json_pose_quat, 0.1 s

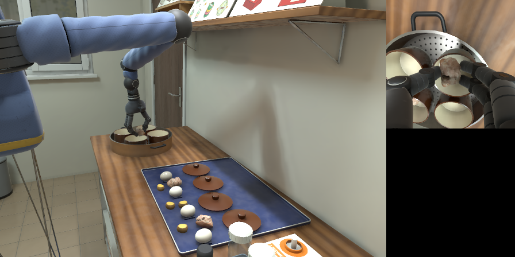R 692 95 131, 14 2 -99, -99 11 -13, 30, tips 0 -27 176, 15 26 178, -15 25 178. Base. Camera -81 -1188 599, 64 71 -29, 74 -67 2
{"arm": {"position": [0.692, 0.095, 0.131], "rotation": [0.056, -0.667, 0.742, -0.040], "gripper": 0.030, "thumb": [0.000, -0.027, 0.176], "index": [0.015, 0.026, 0.178], "middle": [-0.015, 0.025, 0.178]}, "base": [0.000, 0.000, 0.000]}

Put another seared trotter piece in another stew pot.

{"arm": {"position": [0.698, 0.152, 0.132], "rotation": [0.073, -0.672, 0.735, -0.047], "gripper": 0.015, "thumb": [0.000, -0.015, 0.172], "index": [0.015, 0.017, 0.175], "middle": [-0.015, 0.015, 0.175]}}
